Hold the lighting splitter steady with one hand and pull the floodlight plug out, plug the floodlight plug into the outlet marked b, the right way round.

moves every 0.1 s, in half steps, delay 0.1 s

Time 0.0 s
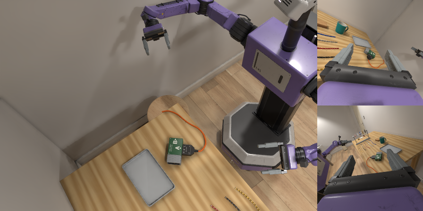C560 R464777481518514403402512483094e525795571 L565801351400508497494456590094e696821380

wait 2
Re500488502
Re506482506
Re508476508
hold
Re504478506
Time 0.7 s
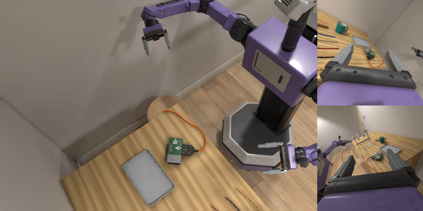C560 R464777481518514403402512483094e526792572 L565801351400508497494456590094e696821380

hold
Re504476504 Le498500500
hold
R500502498500500500474e504480504 L500500500500500500489
R502506490498504498500 L500502500498502498500
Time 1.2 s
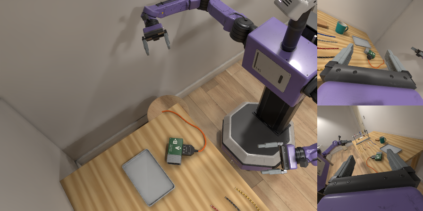C560 R464777481518514403402512483092e527788572 L565801351400508497494456590092e695821380

R503516476498508496500 L498506500496504496500
R506534456496514492500 L496514500490508494500
R509550434496522490500 L494518500486512491500
R512568414495530488500 L492522502482516489500
R515576403495536488500 L490524504480520489500
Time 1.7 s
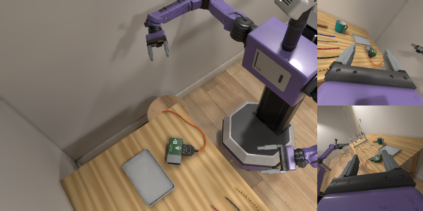C560 R466784470508510401402518494068e529788574 L564804351401513503498463593083e694819377

R517582399497540486500 L488524507478524489500
R519584399499544486500 L488524509478526489500
R519582399503546486500 L490524510477526487500
R521580401505546486500 L492526508479524487500
R522578403507544486500 L492526506479522487500
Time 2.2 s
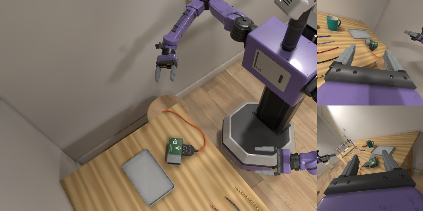C560 R470802448478511403407527525068e526788572 L561810353404523518513479597083e691815370

R522576407509544484500 L492526502479522487500
R522572411513544485500e419502430 L490526498479522485500
R522572413515544483500e414512416 L490526494479522485500e480460457
R524568417517542483500 L486526493481524485500
R526564419519542483500 L482524493481524485500
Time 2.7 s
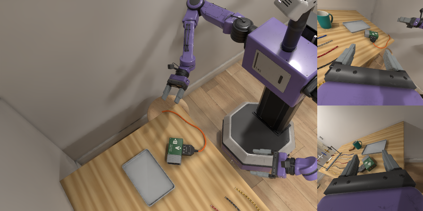C560 R474817429451523416423534554068e510789557 L559815352412537529528492596083e687808361

R528558421519542483500 L474526495483526485500e463402444
R527552425521542485500 L468524495483528487500
R527550427521542487500 L462522492486528489500e432340445
R529548429523542487500 L458522490488530491500e414346456
R529546429523540489500 L450522492490530494500e396384463
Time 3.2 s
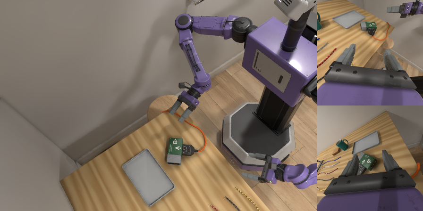C560 R480829413432540439448531579068e495792526 L552821351423549541547499588083e675780349

R529544431523540489500 L444520495492532496500e391426469
R529544431522540491500 L440520495494532498500e391462473
R531544433524542491500 L442522493496532498500e391490475
R533544435524540493500 L442522489498532498500e395506481
R535542438524540495500 L443522487498530496500e393518485
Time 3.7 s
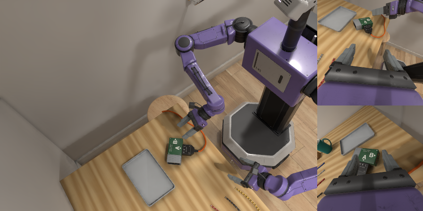C560 R487839398421553470476518596068e497791489 L540825349437553556567501574083e651770343

R537540442522540495500 L443520487496530496500e394518493
R539536446520540495500 L444516489494530496500e396520499
R540530452518538497500 L450514490494528496500e402520505
R538524460514532497500 L458510490494524496500e413518510
R529516471510524498500 L470506493496518496500e433514511
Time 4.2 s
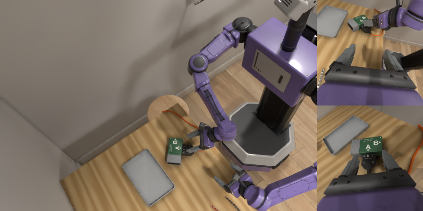C560 R495847387418558503505503600068e514792462 L529829347453557567582500557083e628775343

R519510481506516498500 L480502497496512498500
R510504490
hold
L500500500
hold
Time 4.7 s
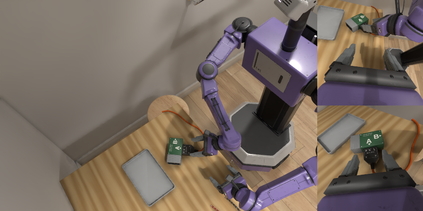C560 R498848384419558510513500599068e520793456 L526829346457559569585500553083e622776344

hold
R496506502
R492514504
R484528503
R478538503
R476546505
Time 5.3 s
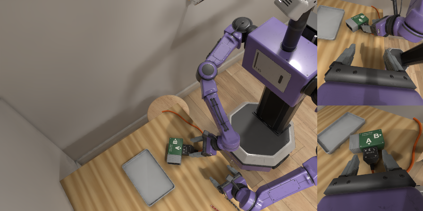C560 R495852385419558510513500599068e519796457 L526829346457559569585500553083e623776344

R476546505
R480538505500500500500
R486528503
R494516502
hold
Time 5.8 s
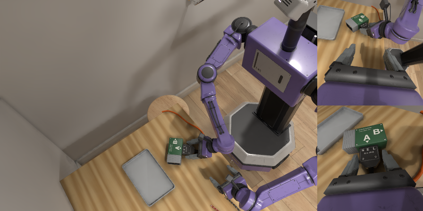C560 R491860385419558511513500599068e520801458 L526829346457559569585500553083e623776344

hold
R500500500
hold
R500500500500500500460
R500500500500500500460
R500500500500500500460
R500500502500500500490
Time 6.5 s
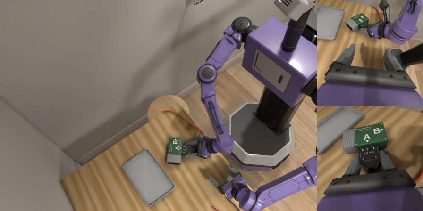C560 R491860385419558510513500599053e520801458 L526829346457559569585500553083e623776344

R500500502500500500490
R500500502500500500490
L498500502
R502500504500496500500 L492504508
R504500508500490500500 L481508517
R507500516500480500500 L466516536
R511500523500472498500 L450522552e466524506
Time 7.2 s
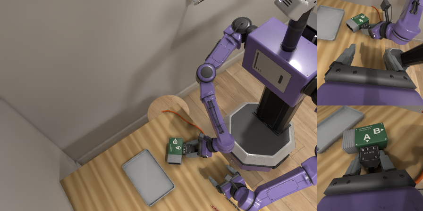C560 R492860386419558506507500600053e517801460 L523831348457559569585500553083e620776344

R513500531500466498500 L435528567
R515500533500462498500 L429532573
R515500533500460500500 L426534575e443534519
R515500533500458500500 L424536577500500500500
R513500533502458500500 L424536577
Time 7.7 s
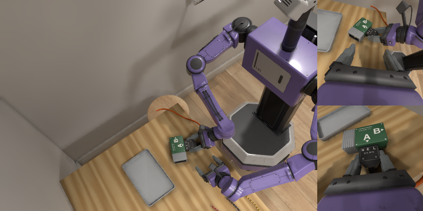C560 R495860393420558482478500598053e505798474 L508838363458559569585500552083e609783348

R509500532502460498500 L424534577
R507500530500462498500 L429532573
R507500526500464498500 L435530567
R507500520500472500500 L450524552
R505500514500480500500 L462516534e471524527
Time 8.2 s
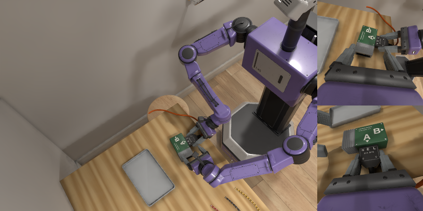C560 R497860399429558460452500587053e498798489 L493845379458559569585499552083e596789357

L481508517
R502500502
hold
hold
L498504504
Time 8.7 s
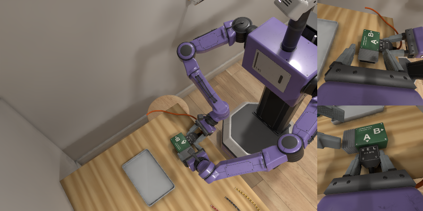C560 R497860400430558457448500585053e497797492 L491846381458559569585500553083e594791358

L494510508
L489520514500502500500
L487526517
L485532523
L485534523
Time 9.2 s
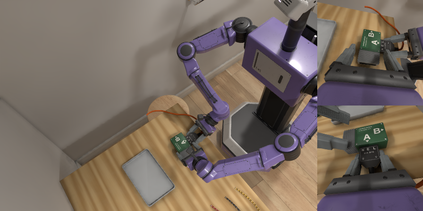C560 R497860400430558457448500585053e497797492 L489850384458559569586500552083e591794361

L487526519
L491520512
L496510508
hold
hold
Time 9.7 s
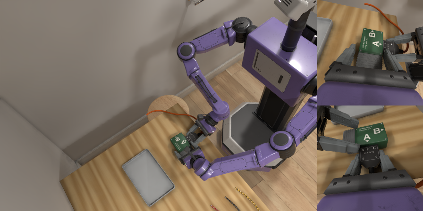C560 R497860400430558458448500585053e497797492 L487854386458559569586500552083e589797364

hold
L500500498500502500460
L500500498500502500460
L498500496498500500460
L500500498500500500490
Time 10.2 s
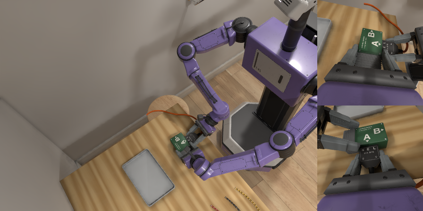C560 R497860400430558458448500586053e497798491 L487854387459559569586500551070e588797364

L500500498500500500490
L500500498500500500490
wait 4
R504500502500500500500 L500506496498498500500
R506502502500502500500 L498514496498496500500
R510502504 L496516494496494500500
R514502507502502498500 L494518492496492502500
R516502509 L493520488
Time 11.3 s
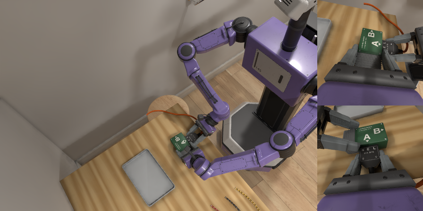C560 R497860400430557458449500586053e498798491 L487854387459559569586500551070e589797364

R518504509 L489520485494490504500
R520504509 L485520483494488504500
R524504511502502496500 L485520481494486504500
R525504513 L483520481
R529504513
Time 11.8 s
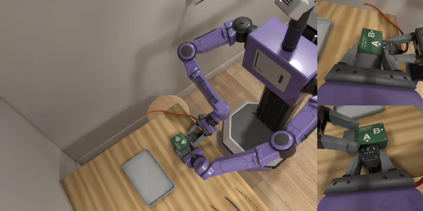C560 R498860400429557459450500586053e498798491 L488854387458559569586500552070e589797364

R529504513
R529504513
R518504509502498496500 L485520483
hold
L494520494494498504500
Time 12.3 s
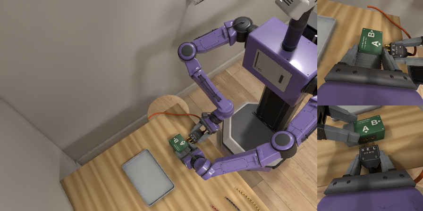C560 R502860403431559459449500586053e498797491 L486854385454559567583501556070e589797363

hold
hold
R498502498
hold
R498502504500496500500 L494518494
R498502510500488500500 L496518496494500502500
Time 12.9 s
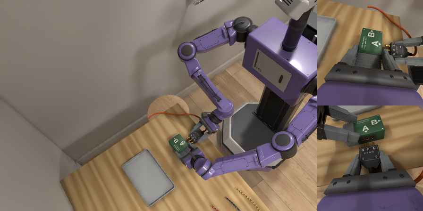C560 R502860403431559459449500586053e498797491 L486854385454559567583501556070e590797363

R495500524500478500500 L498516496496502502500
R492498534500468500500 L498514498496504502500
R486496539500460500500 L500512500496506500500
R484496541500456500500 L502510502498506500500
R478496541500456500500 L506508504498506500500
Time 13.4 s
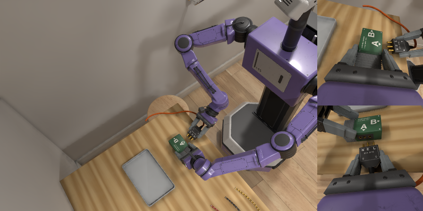C560 R501860410442559444430500572053e494796508 L486854385455559567584501555070e589797363

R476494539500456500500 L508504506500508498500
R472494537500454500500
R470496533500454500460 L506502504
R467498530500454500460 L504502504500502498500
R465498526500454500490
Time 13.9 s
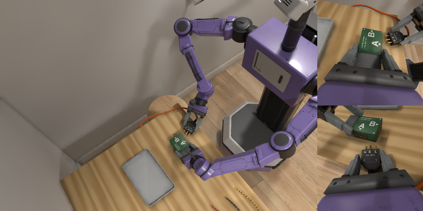C560 R495859418464559428410500544053e497792532 L487854386458559569585501552070e589797364

R463500522500454500490
R459500518498454500490
R457500512498454498490
R456500508498454498500
R452500504500456500500
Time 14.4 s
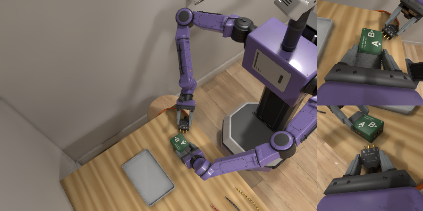C560 R487859421492558419401501511053e498782536 L487854386458559569586501552070e589797364

R448502500500456502500
R448502496500456502500e488438405
R452502490500454500500
R457504484500454500500
R461506478502454500500
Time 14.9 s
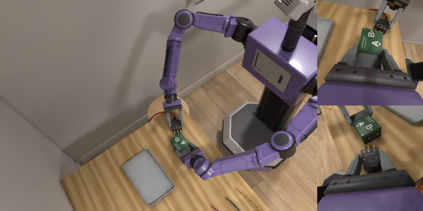C560 R476859420518557420403500478053e496770517 L487854386458559569586501552070e589797364

R465508476500456500500 L500504500
R469508477502460500500 L500506500
R477510479502468500500 L500508500
R485510483502478500500
R493510488502488500500
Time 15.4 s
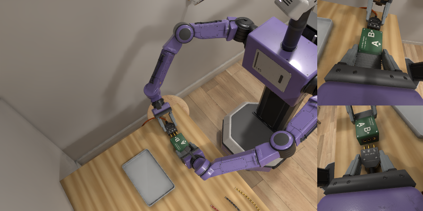C560 R470859416540557428412500452053e495777503 L487854386458559569586501552070e589797364

R496510494
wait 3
R500506496
R500502496
R498496494502498500500
R498488494
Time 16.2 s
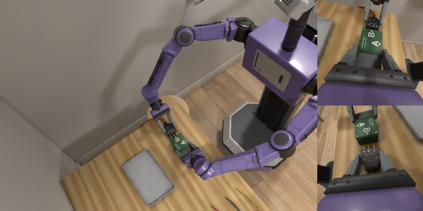C560 R470859415541558429413500450053e495777501 L487854386458559569586501552070e589797364

R498486494498496500500
R500488496
hold
hold
R498500498
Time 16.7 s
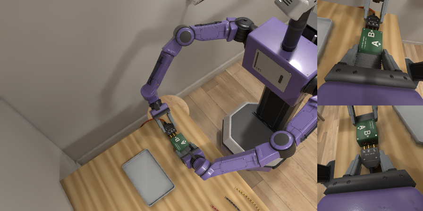C560 R470857415542558430414500449053e495776501 L487854386458559569586501552070e589797364

hold
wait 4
R498502496
hold
hold
hold
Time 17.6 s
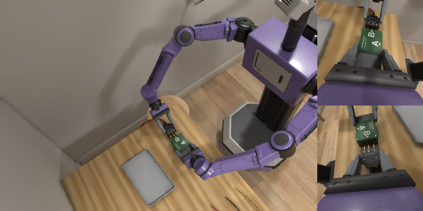C560 R470857414542558430414500449053e495776501 L487854386458559569586501552070e589797364

R500502498
hold
R502502496
R504502494
R506502490
R507500486 L500510500
R509500480500498498500 L500512502
R511500476
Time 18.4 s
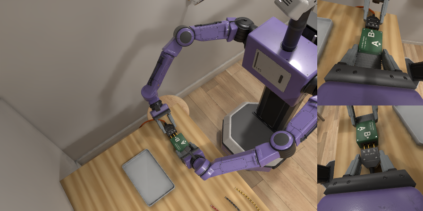C560 R471857413542558430414500449053e495776500 L487854386458559569586501552070e589797364

R513502477498498498500 L498516506502502498500
R513502477 L498516508
R515502475496500496500 L495518514504502498500
R517502471496498496500 L493518518
R517502471 L493518522506502500500
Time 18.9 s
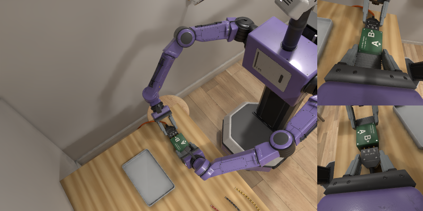C560 R472856410542557430414500449053e496777498 L487854386458559569586501551070e588797365

R520500467 L491518524
R522500463494498496500 L491518526
R524500459 L491518528
R526502457 L489518530508502500500
R524502459494496494500
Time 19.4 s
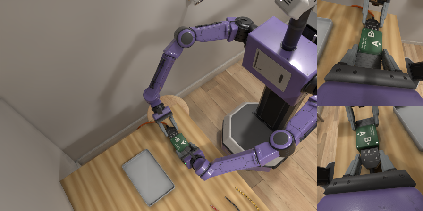C560 R473856408541557429414499449053e496776497 L487854386458559569586501551070e588798365

R522502465
hold
hold
R511502480496498498500 L493518518504502500500
R505500488498500498500 L498518508500500500500
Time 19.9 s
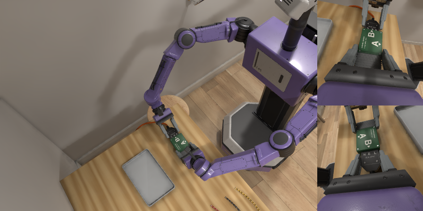C560 R474856407542557429414500449053e496777496 L487854386458559569586501551070e588798365

R500502496498500500500 L498516502
R496502502500500500500 L500514498498500498500
R494502506502500500500 L500516496
L500516496496498498500
R494502504 L500510496498498500500
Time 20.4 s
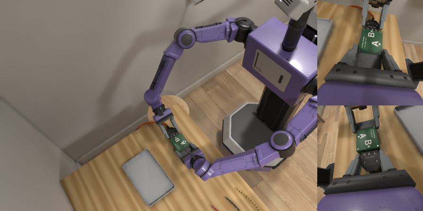C560 R474856407542557429414500449053e496776497 L487854386458559569586501551070e588798364

R496502500500500500500 L500504496
R498502500 L500504496500500500500
hold
R498502500
L500502498
